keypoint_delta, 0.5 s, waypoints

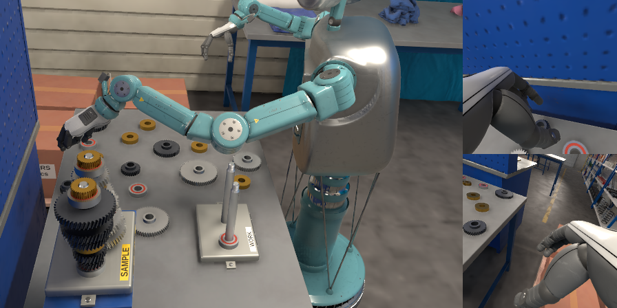R 22 746 1716, 1 91 -42, -100 0 -4, 75, tips 15 2 125, 21 92 126, 4 92 125. L -348 752 1087, -31 91 29, 68 0 73, 31, tips 15 -15 124, 15 -78 125, 7 -44 74. Base. Camera 879, 5 57 82, 100 -10 0

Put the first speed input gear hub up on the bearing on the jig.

R500500500504500500495500500t500500500i500500500m500500500 L489596454496499497502499504t501499500i500500500m500500499 B500500500
